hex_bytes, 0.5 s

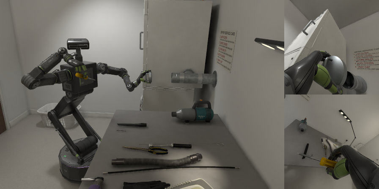R -418 365 1438, 27 95 -14, 83 -30 -46, 23, tips 15 27 124, 23 66 125, 6 65 125, -10 43 56, -22 41 51. L 86 499 1989, 100 -5 -7, 1 87 -50, 96, tips 16 15 121, 21 -108 122, 4 -108 125, -13 -106 122, -28 -106 100. Base. Camera 747, 1 33 95, 100 -2 0

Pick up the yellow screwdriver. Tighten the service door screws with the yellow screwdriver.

800800800800800800EB380080080080080080080080080080080080080080080071B7B2B418058017F8079800800800800800800800800800800800800800800800800800800
